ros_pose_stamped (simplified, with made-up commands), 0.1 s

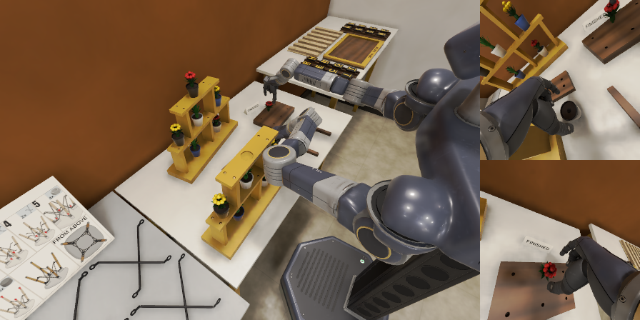R 678 -469 116, 0 0 -100, 87 -50 0, 45, tips 15 6 125, 15 87 126, 7 44 74, -10 40 66, -22 39 59. L 489 -203 80, 0 0 -100, -100 0 0, 50, tips 15 -2 125, 15 -91 125, 6 -44 74, -10 -40 66, -21 -39 59. Base. Camera 202 530 846, 37 -55 -74, -84 -54 -2
right_pose: {position: {x: 0.6777, y: -0.4694, z: 0.1157}, orientation: {x: -0.865, y: -0.502, z: -0.002, w: 0.000}}
right_gripper: {position: 0.0445}
right_thumb: {thumb_x: 0.0149, thumb_y: 0.0060, thumb_z: 0.1246}
right_index: {index_x: 0.0147, index_y: 0.0873, index_z: 0.1256}
right_middle: {middle_x: 0.0065, middle_y: 0.0438, middle_z: 0.0740}
right_ring: {ring_x: -0.0098, ring_y: 0.0403, ring_z: 0.0657}
right_little: {little_x: -0.0217, little_y: 0.0393, little_z: 0.0592}
left_pose: {position: {x: 0.4892, y: -0.2027, z: 0.0801}, orientation: {x: -0.708, y: 0.707, z: 0.000, w: 0.001}}
left_gripper: {position: 0.0503}
left_thumb: {thumb_x: 0.0153, thumb_y: -0.0023, thumb_z: 0.1246}
left_index: {index_x: 0.0154, index_y: -0.0913, index_z: 0.1255}
left_middle: {middle_x: 0.0063, middle_y: -0.0439, middle_z: 0.0740}
left_ring: {ring_x: -0.0099, ring_y: -0.0399, ring_z: 0.0658}
left_little: {little_x: -0.0211, little_y: -0.0393, little_z: 0.0594}
base: {forward: 0.0000, left: 0.0000, turn_left: 0.000}

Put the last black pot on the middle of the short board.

right_pose: {position: {x: 0.6779, y: -0.4682, z: 0.1155}, orientation: {x: -0.865, y: -0.502, z: -0.002, w: 0.001}}
right_gripper: {position: 0.0447}
right_thumb: {thumb_x: 0.0148, thumb_y: 0.0061, thumb_z: 0.1246}
right_index: {index_x: 0.0148, index_y: 0.0878, index_z: 0.1259}
right_middle: {middle_x: 0.0065, middle_y: 0.0439, middle_z: 0.0735}
right_little: {little_x: -0.0215, little_y: 0.0393, little_z: 0.0593}
left_pose: {position: {x: 0.4896, y: -0.2020, z: 0.0800}, orientation: {x: -0.708, y: 0.707, z: 0.000, w: 0.001}}
left_gripper: {position: 0.0499}
left_thumb: {thumb_x: 0.0154, thumb_y: -0.0024, thumb_z: 0.1246}
left_index: {index_x: 0.0155, index_y: -0.0915, index_z: 0.1255}
left_middle: {middle_x: 0.0063, middle_y: -0.0439, middle_z: 0.0742}
left_ring: {ring_x: -0.0099, ring_y: -0.0400, ring_z: 0.0651}
left_little: {little_x: -0.0213, little_y: -0.0393, little_z: 0.0593}
base: {forward: 0.0000, left: 0.0001, turn_left: 0.000}
